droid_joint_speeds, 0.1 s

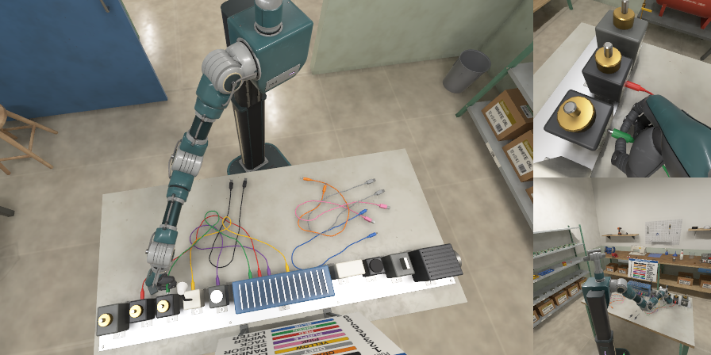R joints 6 38 34 63 13 -68 87, 402 -682 36, 49 11 -86, -41 -85 -34, 2, tips 18 34 106, 19 57 108, 6 45 63, -10 43 56, -22 42 51. Torso joints 807. Base. Camera 618 -411 1142, -31 23 -92, 57 82 1

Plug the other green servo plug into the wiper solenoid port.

[0.05, 0.02, -0.02, -0.06, 0.00, 0.02, -0.01, 1.00, 0.000, 0.000, 0.000, 0.000, 0.000, 0.000, 0.000, 0.000, 0.000, 0.000, 0.000, 0.000, 0.000, 0.000, 0.000, 0.000, 0.000, 0.000, 0.00]
